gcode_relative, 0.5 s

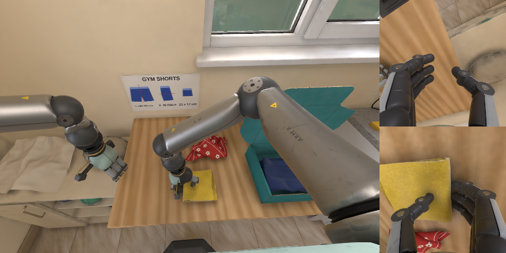R 401 -5 22, -1 -19 -98, 7 98 -19, 33, tips 0 -26 145, 23 24 147, 0 25 147, -23 24 147. L 426 276 148, 0 0 -100, 49 87 0, 32, tips 0 26 145, 23 -24 147, 0 -24 147, -23 -24 147. Base. Camera 134 -2 715, 66 -4 -75, -6 -100 0

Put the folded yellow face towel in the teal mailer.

T1 G91 G1 X-0.4 Y-4.5 Z-0.7 A-3.1 B0.3 C0.1 S14.6
T1 M100 (thumb) 0.0 12.9 -3.7
T1 M100 (index) 0.0 -7.3 -1.1
T1 M100 (middle) 0.0 -6.4 -2.2
T1 M100 (ring) 0.0 -6.1 -1.0
T2 G91 G1 X0.0 Y0.0 Z0.0 A0.0 B0.0 C0.0 S32.2
